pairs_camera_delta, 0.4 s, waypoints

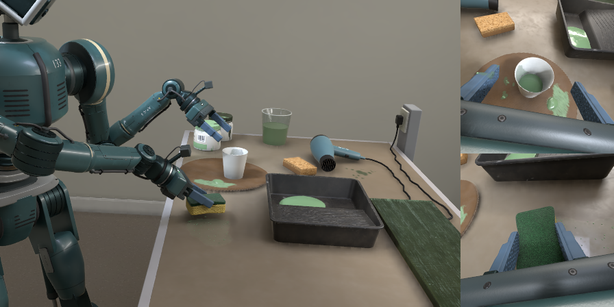R -68 118 1453, 74 50 45, 32 32 -89, 54. L -24 -67 1743, 75 66 2, -23 29 -93, 110. Camera 626, 6 -95 -31

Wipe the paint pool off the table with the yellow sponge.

R: position x=-10 y=+8 z=+43 rotation rx=+0.2 ry=-3.9 rz=-1.3 grip=-1 | L: position x=+0 y=+0 z=+0
